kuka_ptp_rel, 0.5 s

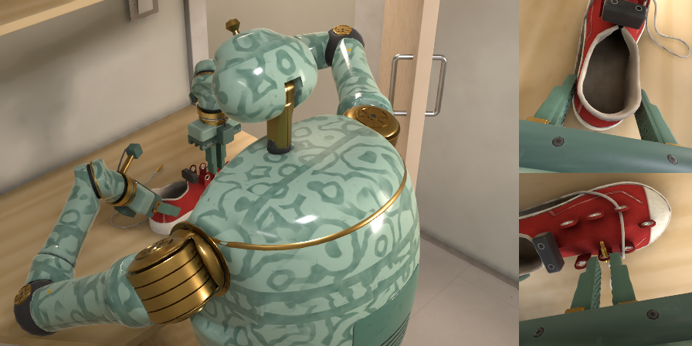R joints 107 50 -101 117 -117 102 38, 429 -213 105, 0 1 -100, -7 -100 -1, 13. L joints 62 18 -62 94 -120 75 -55, 464 -82 59, -4 -74 -67, -100 6 -1, 63. Torso joints 327. Base. Camera -557 746 1041, 55 -61 -57, -75 -66 -1

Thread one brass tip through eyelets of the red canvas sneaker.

R: PTP_REL {A1 -2.45, A2 -0.92, A3 -0.67, A4 -2.34, A5 -1.20, A6 -2.22, A7 -0.25}
L: PTP_REL {A1 -0.01, A2 0.04, A3 0.01, A4 0.08, A5 -0.01, A6 0.00, A7 0.04}
L: GRIP(53.6)
